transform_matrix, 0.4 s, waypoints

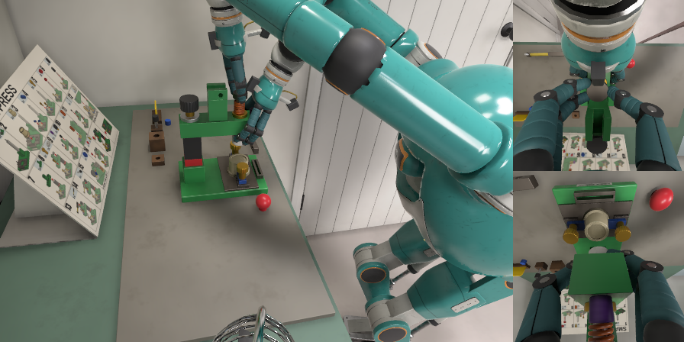R 544 -29 145, 46 12 -88, -24 97 1, 23, tips 0 -21 145, 12 19 146, -12 20 146. L 549 -28 251, -17 -4 -98, -19 98 0, 22, tips 0 20 145, 12 -19 146, -12 -19 146. Base. Camera 522 707 599, -2 -80 -61, -100 -1 5
right matrix: -0.857 -0.236 0.458 0.544 -0.205 0.972 0.117 -0.029 -0.473 0.007 -0.881 0.145; gripper: 0.023; thumb: 0.000 -0.021 0.145; index: 0.012 0.019 0.146; middle: -0.012 0.020 0.146
left matrix: -0.966 -0.191 -0.175 0.549 -0.188 0.982 -0.035 -0.028 0.178 -0.001 -0.984 0.251; gripper: 0.022; thumb: 0.000 0.020 0.145; index: 0.012 -0.019 0.146; middle: -0.012 -0.019 0.146
base: 0.000 0.000 0.000

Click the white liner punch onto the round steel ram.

right matrix: -0.866 -0.236 0.442 0.541 -0.212 0.972 0.102 -0.030 -0.454 -0.005 -0.891 0.135; gripper: 0.029; thumb: 0.000 -0.024 0.145; index: 0.012 0.023 0.146; middle: -0.012 0.023 0.146
left matrix: -0.966 -0.191 -0.177 0.550 -0.187 0.982 -0.037 -0.028 0.181 -0.002 -0.984 0.252; gripper: 0.028; thumb: 0.000 0.024 0.146; index: 0.012 -0.022 0.146; middle: -0.012 -0.022 0.147
